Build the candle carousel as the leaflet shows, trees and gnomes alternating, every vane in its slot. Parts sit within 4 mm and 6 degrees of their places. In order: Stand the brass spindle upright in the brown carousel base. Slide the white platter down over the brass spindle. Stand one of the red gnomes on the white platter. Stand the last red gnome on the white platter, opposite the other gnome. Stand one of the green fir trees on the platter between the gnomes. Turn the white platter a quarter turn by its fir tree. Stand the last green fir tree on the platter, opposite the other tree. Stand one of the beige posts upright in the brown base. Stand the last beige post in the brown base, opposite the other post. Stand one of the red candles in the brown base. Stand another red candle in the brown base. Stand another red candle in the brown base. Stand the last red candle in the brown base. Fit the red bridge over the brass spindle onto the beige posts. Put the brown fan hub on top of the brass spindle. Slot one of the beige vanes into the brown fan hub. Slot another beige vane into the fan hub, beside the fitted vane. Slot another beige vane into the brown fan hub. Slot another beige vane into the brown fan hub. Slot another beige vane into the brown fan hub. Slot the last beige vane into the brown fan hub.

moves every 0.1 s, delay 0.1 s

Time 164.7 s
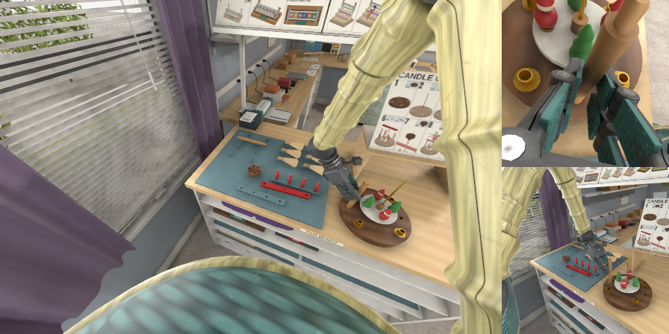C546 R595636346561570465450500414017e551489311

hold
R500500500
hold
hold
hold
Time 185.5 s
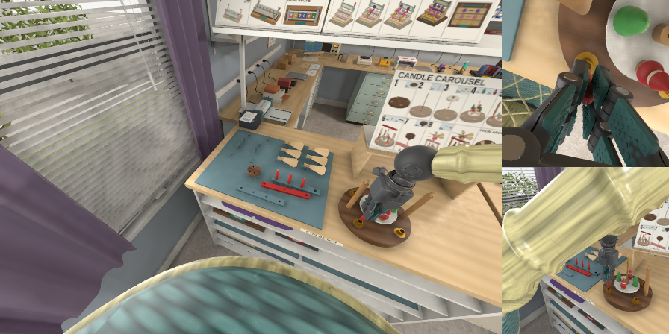C546 R600633326499600501597501474007e657505245

hold
hold
hold
R499503501
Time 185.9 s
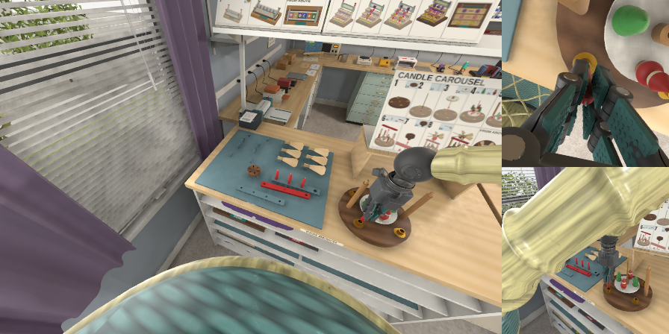C546 R601633326499600501597501474007e657505246

R499505500
R499505500
R500505500
R500506500
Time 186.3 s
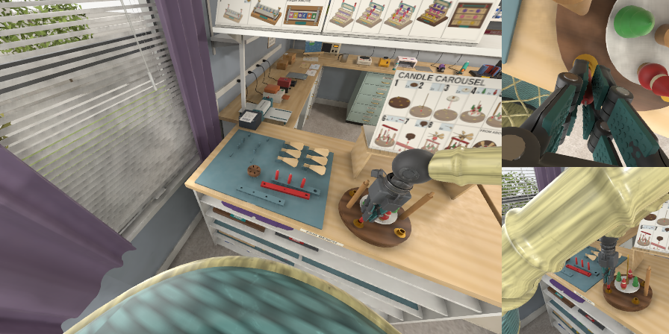C546 R600635326499600501597501474007e657505247

R499506500
R499505500
R499504500e502503502
R500505500e502504502
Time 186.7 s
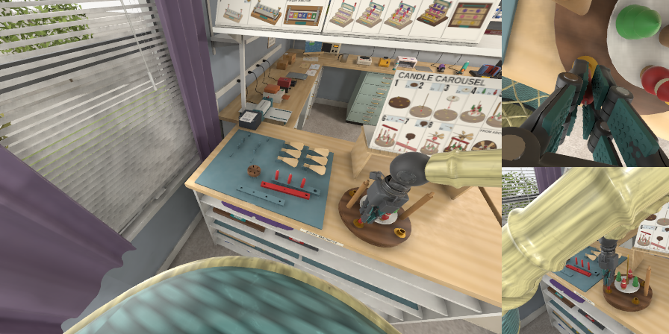C546 R600637326499600501597501474007e657506249

R500505500e501503503
R500505500e500502503
R499504500e500501503
Re500501502
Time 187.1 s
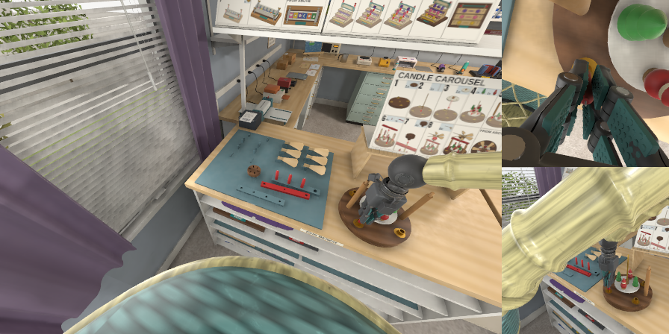C546 R601640326499600501597501474007e657507250

hold
R500500500
hold
R500500500500500499523
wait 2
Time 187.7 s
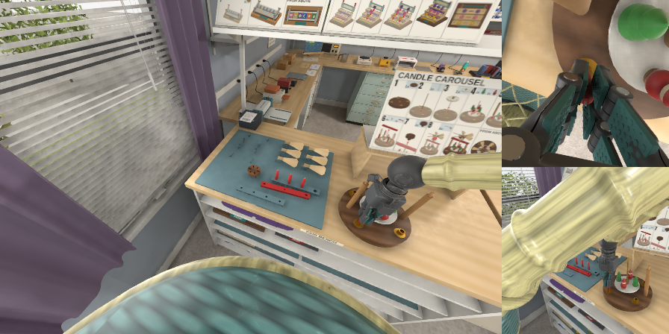C546 R601640326500600501597501474011e657507251

hold
R500498499
R499487500
R498475501e500492485
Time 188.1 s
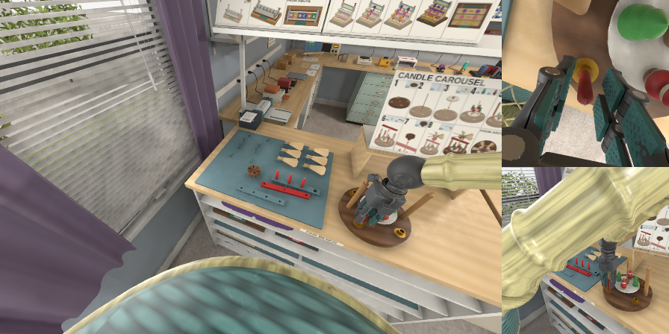C546 R601640326500600501597500474030e657507251

R494469505
R488471510
R475476516500499500500e486487514
R463483518500498500515e481487526
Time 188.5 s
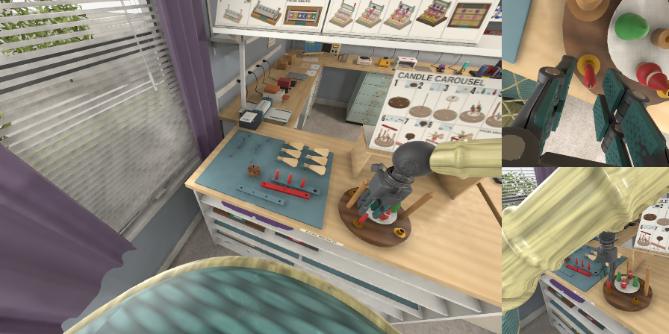C546 R598628328500600502597500474030e655502247

R458493510500497500500e479488529
R458500503500497501500e479490528
R463503510500498501500e479495532
R468504525500498501500e479500538
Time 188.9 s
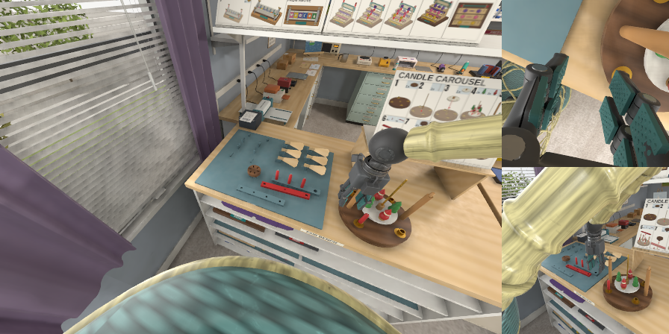C546 R582624333500600502597500478045e646496259

R475506540500497500500e480506541
R480506549500497500500e481510542
R481506550500497501500e481513541
R481508550501497501500e480515540
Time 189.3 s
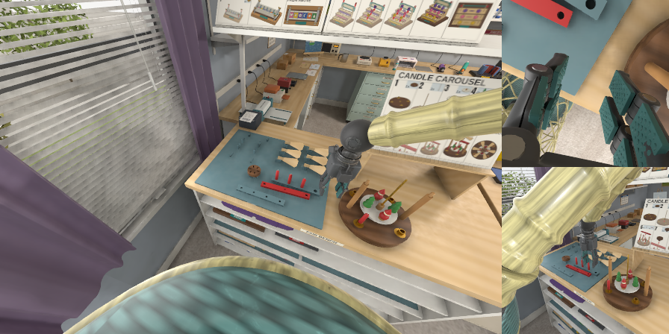C546 R570626348501600501598500481045e637498276

R479511545501497500500e480516537
R479513538501498500500
R482512527
R486509517
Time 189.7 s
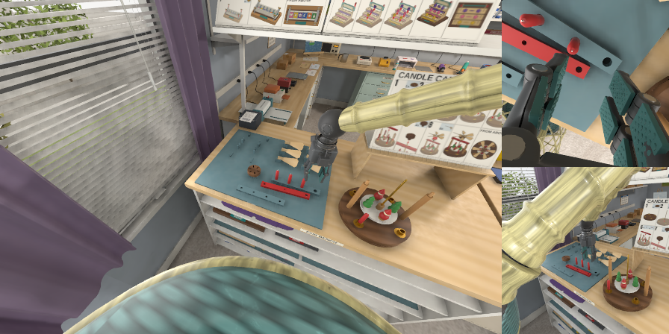C546 R561630367500600501599500485045e627505293

R493505508
hold
hold
hold
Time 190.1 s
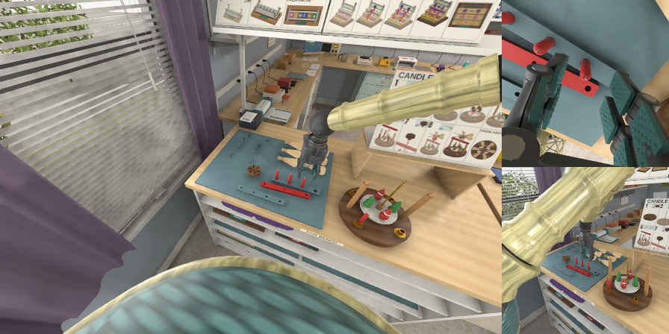C546 R557633372500600501599500485045e623506298

R500509500500499500485
R500518500e501511508
R500522500
R501521500
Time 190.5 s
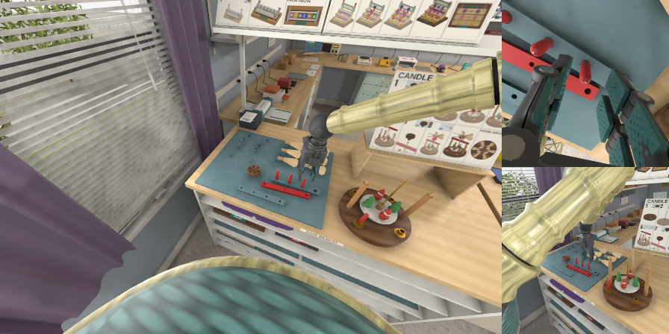C546 R558637372500600501599500486031e623509300

R500518499
R499515500
R500511500
R500507500
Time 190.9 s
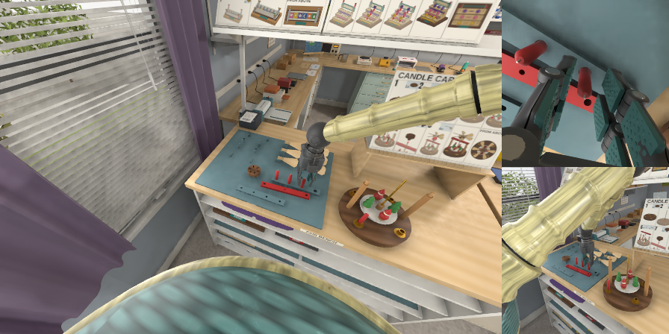C546 R558645372500600501599500486030e622512303

Re503504501
hold
hold
R499500500500500500470
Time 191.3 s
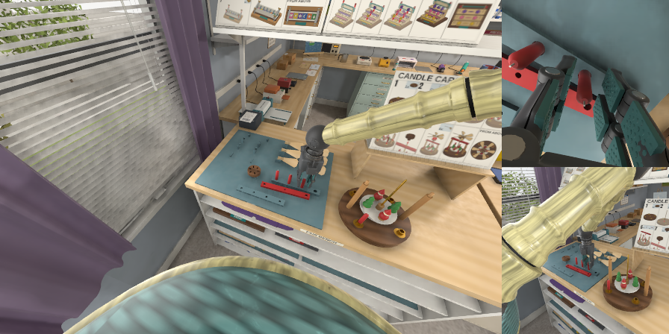C546 R558647372500600501599500486030e623514304

hold
hold
hold
hold
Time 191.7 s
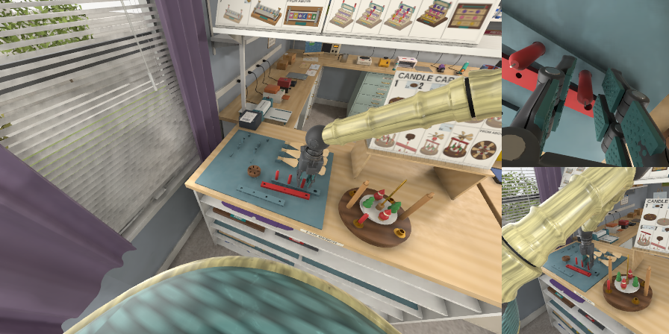C546 R558647372500600501599500486030e623514304

hold
R500500500
hold
hold
hold
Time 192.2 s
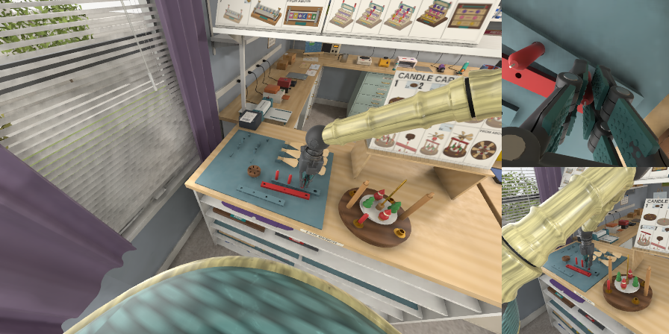C546 R558647372500600501599500486008e623514304

R500489500
R500478499
R503469497
R507467492500501500500e510484479
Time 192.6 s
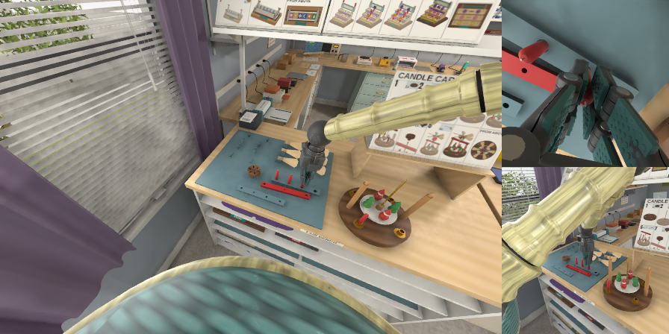C546 R558641371500600501599500486008e623511302

R512468483e517484472
R518473472500501500500e520483466
R522479463500501500500e523483461
R523484456499502500500e524485458
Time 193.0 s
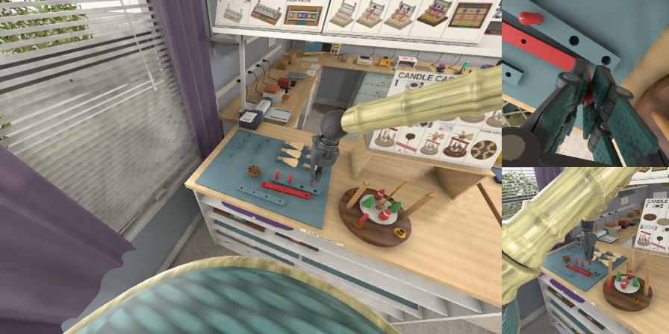C546 R564628362500600502599501484008e629503290

R524489453e524488457
R525493453499502500500e524491456
R526496453e525494455
R527497453499502499500e525497453
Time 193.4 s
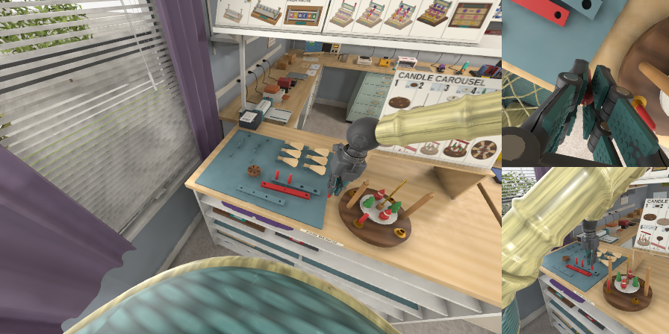C546 R575623342499600502598501482008e640497271

R530496455e526501450
R533496457499502500500e526504446
R538496460e526508443
R541496464499501499500e526513442
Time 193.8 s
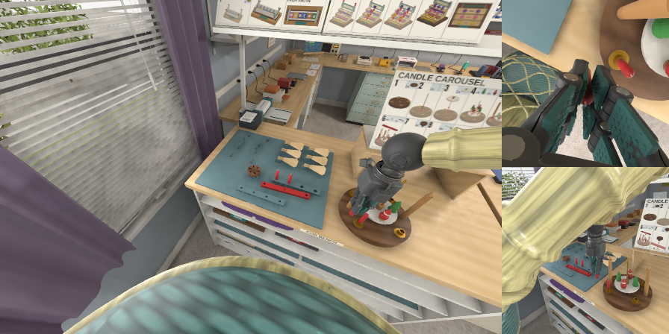C546 R588622323499600502598502480007e651498248

R544496470499502499500e524518442
R548497476499502499500e522521443
R550499482499502499500e519524449
R551502488e515524458
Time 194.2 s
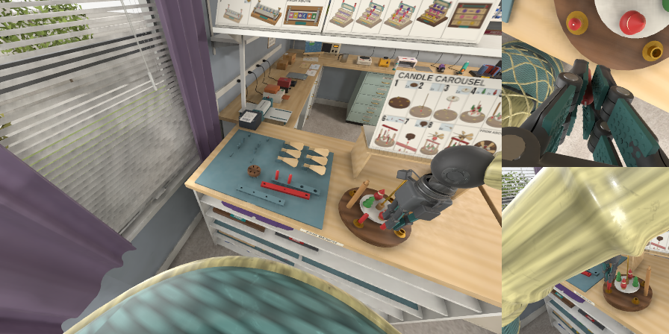C546 R608620311499600502597502477007e663506222

R547509496499502499500e512521473
R542515504e509517489
R534522513e506511507
R526525518500501499500e504507518
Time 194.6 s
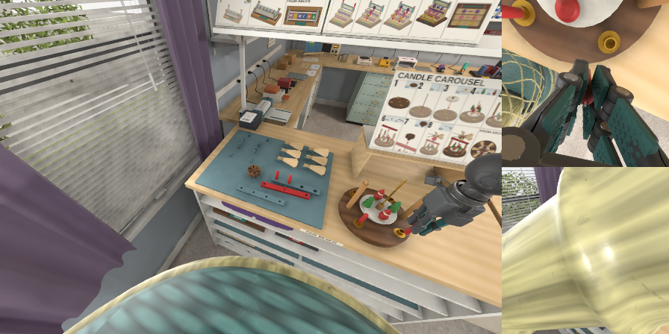C546 R627625310499600502597502475007e668516208

R518522517e502504520
R511516513e501503516
R505508507e500502509
Re500501503
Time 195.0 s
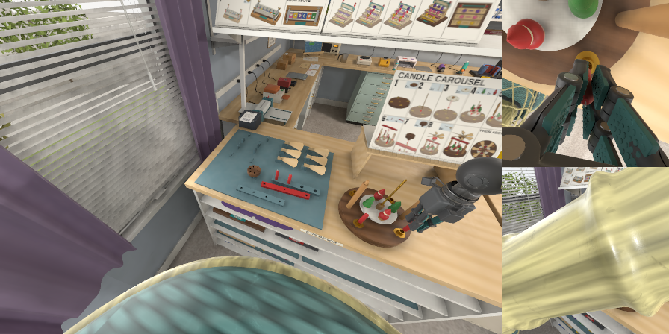C546 R634633317499600501597501475007e670518216

hold
hold
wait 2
R499500500
hold
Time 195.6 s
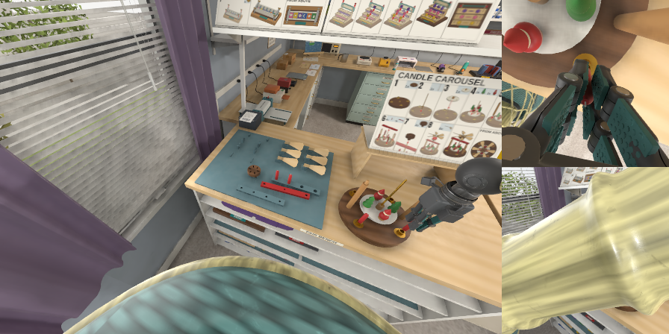C546 R634633317500600502597501474007e670519216

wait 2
R499501501
R499503501
R499505500
R500505500
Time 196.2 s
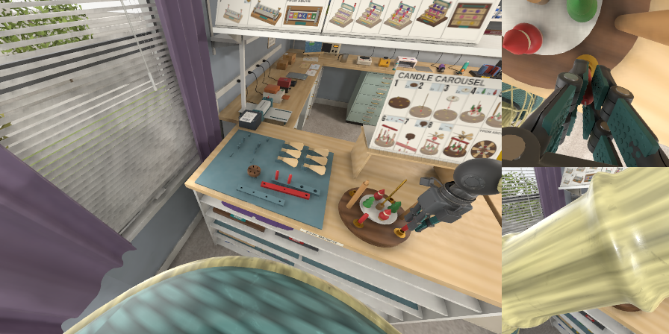C546 R634634317500600502597501474007e670519217

R500505500
R499505500
R499505500
R499505500
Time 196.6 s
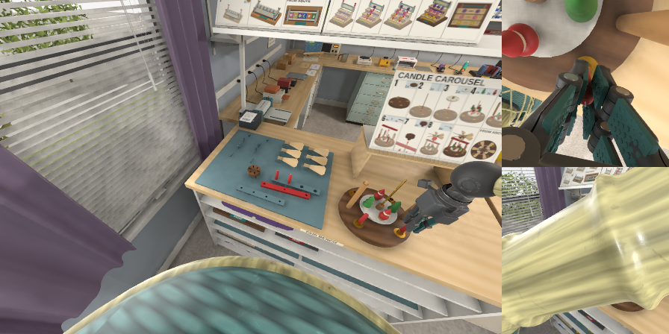C546 R634637317500600502597501475007e670519218

R499506500
R499507500
R499506500
R499504500e502505501
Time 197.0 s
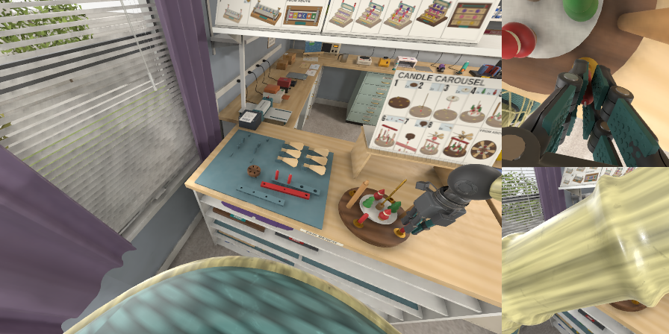C546 R634639317500600502597501475007e670519219

R499502500
hold
hold
R499500501
hold
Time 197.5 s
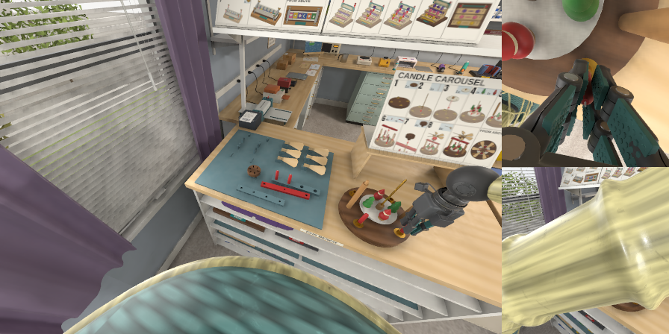C546 R634640317500600502597501475007e670521220

R499500500500500500522
hold
hold
hold
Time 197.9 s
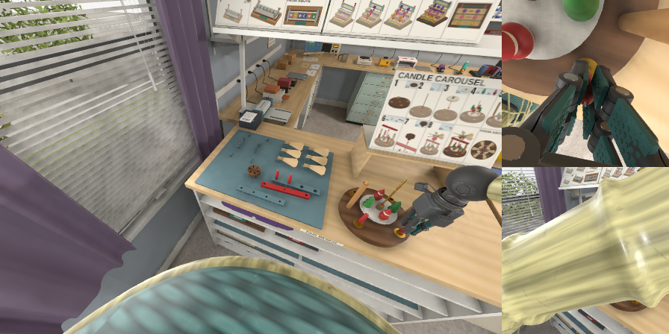C546 R634640317500600501597500475007e670520220

hold
hold
hold
hold
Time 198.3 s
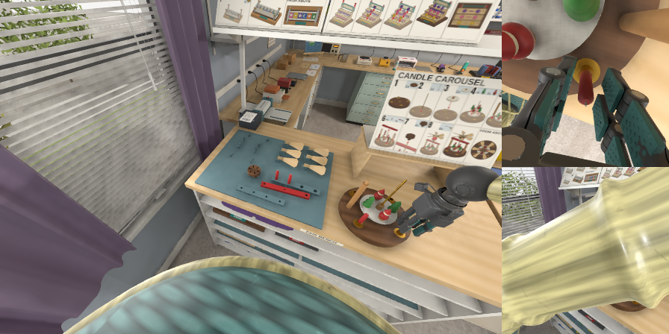C546 R634640317500600502597501475029e670520220

R500493501
R500481501
R498469501e496491487
R496463501500501500500e496490486
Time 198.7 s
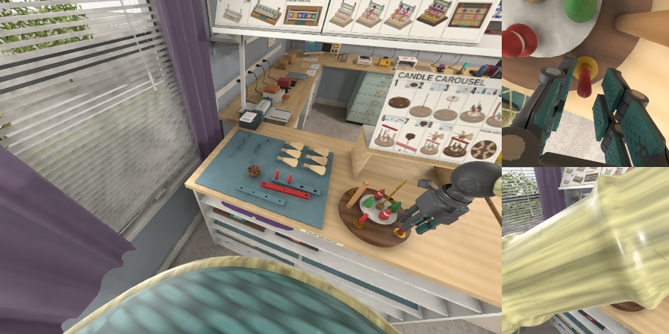C546 R634635317500600502597501474030e670519218

R490462503500503500500e493486492
R482466506500506500500e490481501
R470474508499509500500e487476513
R457484509499511500500e483473526
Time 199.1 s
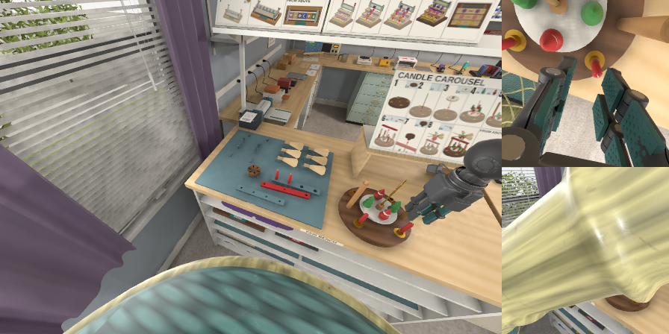C546 R628620319500600502595501468030e667513215

R450494510500512500515e481473535
R447501510500513500500e479475541
R447505511500513500500e476476546
R448508515500513501500e473479550
